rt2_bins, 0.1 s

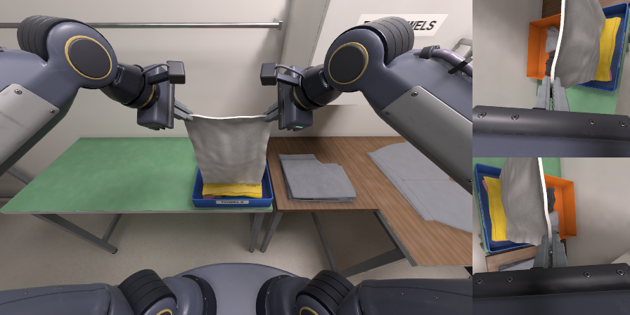R 411 -83 413, 61 33 -72, 77 0 64, 3. L 411 126 415, 61 -32 -72, -76 -1 -64, 3. Base. Head 0 45. Camera 52 0 623, 71 0 -71, 0 -100 0

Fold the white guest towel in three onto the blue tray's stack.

0 126 128 124 128 130 128 255 126 128 124 128 130 128 244 128 128 128 128 128
